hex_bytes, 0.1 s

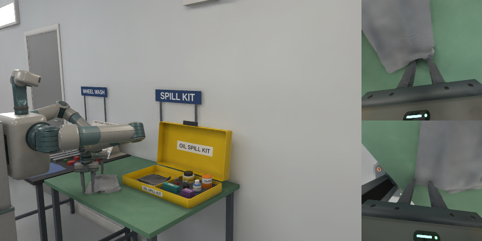R -553 678 1673, 0 100 0, 99 0 10, 40. L -563 677 1930, 0 100 -1, -99 -1 -11, 37. Base. Camera 697, 0 16 99, 100 1 0

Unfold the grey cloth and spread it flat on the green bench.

7FB801818800800800AFF8038038168087FB800B69800800800
